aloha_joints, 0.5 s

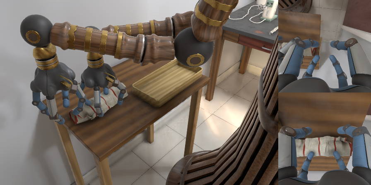R joints -63 24 40 68 -15 -87 5, 560 126 65, -2 1 -100, 93 36 -1, 110, tips 0 -68 179, 69 0 178, -1 61 176, -68 -3 176. L joints -45 18 66 98 -16 -105 -89, 590 318 166, 0 0 -100, -42 91 0, 60, tips 0 40 179, 39 0 179, 0 -40 179, -40 0 179. Torso joints 627. Base. Camera 123 756 679, 31 -73 -61, -93 -37 -4
[-0.788, 0.306, 1.155, 1.706, -0.286, -1.825, -1.559, 0.31, 0.000, 0.040, 0.179, 0.039, 0.000, 0.179, 0.000, -0.040, 0.179, -0.040, 0.000, 0.179, -1.094, 0.425, 0.706, 1.179, -0.259, -1.527, 0.084, 0.56, 0.000, -0.068, 0.179, 0.069, 0.000, 0.178, -0.001, 0.061, 0.176, -0.068, -0.003, 0.176, 0.627, 0.000, 0.000, 0.000]

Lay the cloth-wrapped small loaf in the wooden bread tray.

[-0.789, 0.306, 1.155, 1.712, -0.286, -1.830, -1.559, 0.31, 0.000, 0.039, 0.179, 0.039, 0.000, 0.180, 0.000, -0.040, 0.179, -0.040, 0.000, 0.179, -1.061, 0.452, 0.708, 1.154, -0.243, -1.562, 0.057, 0.67, 0.000, -0.069, 0.179, 0.069, 0.000, 0.178, 0.001, 0.081, 0.182, -0.070, 0.004, 0.183, 0.625, 0.000, 0.000, 0.000]
